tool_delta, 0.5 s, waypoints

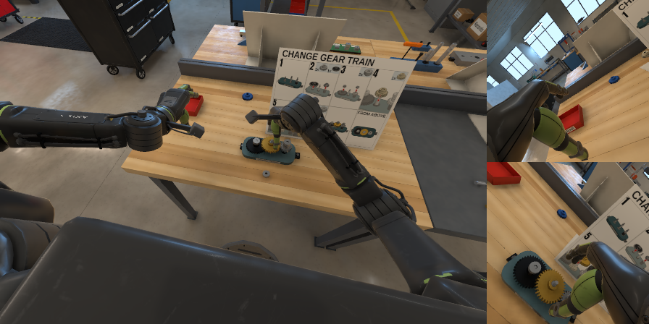R 103 462 399, -1 100 4, -3 -4 100, 86, tips 15 -4 124, 23 98 125, 6 97 125, -10 40 66, -21 39 59. L -163 396 429, 6 87 49, -11 50 -86, 96, tips 15 11 123, 23 -105 125, 7 -105 126, -10 -40 70, -21 -38 68. Base. Head 12 58. Camera 567, 0 85 53, 100 0 0

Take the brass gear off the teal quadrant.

R501499521500500500499t500500500i500499500m500500500r500500500l500500500 L500501500t500501500i500499500m500499500r500500497l500500494 B500500500
